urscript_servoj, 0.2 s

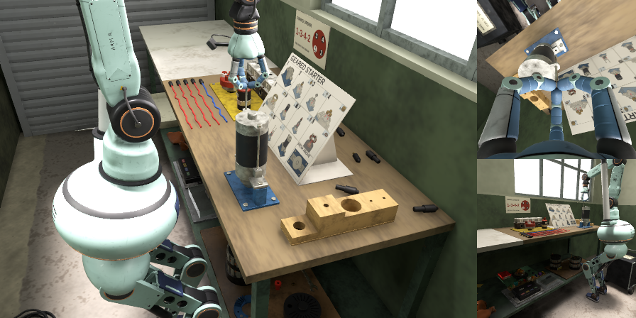R joints -4 -21 124 -2 65 -26, 267 13 1081, 2 -1 -100, 87 50 1, 4, tips 0 -10 132, 9 5 132, -9 5 132. Torso joints 216. Base. Camera -69 -933 1509, 26 79 -55, 95 -31 0
servoj([-0.0650, -0.3673, 2.1690, -0.0292, 1.1426, -0.4471])
rq_move(247)
set_thumb([0.000, -0.010, 0.132])
set_index([0.009, 0.005, 0.132])
set_middle([-0.009, 0.005, 0.132])
set_torso([0.216])
set_base([0.000, 0.000, 0.0000])

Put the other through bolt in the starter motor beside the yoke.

servoj([-0.0659, -0.3417, 2.2374, -0.0302, 1.0462, -0.4430])
rq_move(241)
set_thumb([0.000, 0.006, 0.119])
set_index([-0.012, -0.007, 0.111])
set_middle([0.013, -0.007, 0.110])
